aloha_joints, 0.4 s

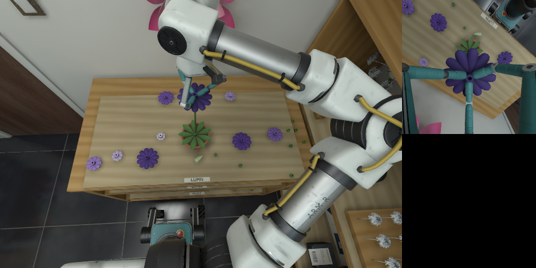R joints 138 43 -97 112 124 -98 -27, 511 -152 1093, 0 0 -100, -11 99 0, 12, tips 0 -12 167, 12 7 167, -11 6 168. Torso joints 242. Base. Camera 175 -148 1587, 40 -3 -91, -4 -100 2
[2.405, 0.755, -1.697, 1.955, 2.168, -1.710, -0.472, 0.07, 0.000, -0.012, 0.167, 0.012, 0.007, 0.167, -0.011, 0.006, 0.168, 0.242, 0.000, 0.000, 0.000]

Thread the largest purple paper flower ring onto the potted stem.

[2.373, 0.769, -1.707, 1.997, 2.134, -1.677, -0.457, 0.00, 0.000, -0.010, 0.166, 0.008, 0.004, 0.165, -0.008, 0.006, 0.167, 0.242, 0.000, 0.000, 0.000]
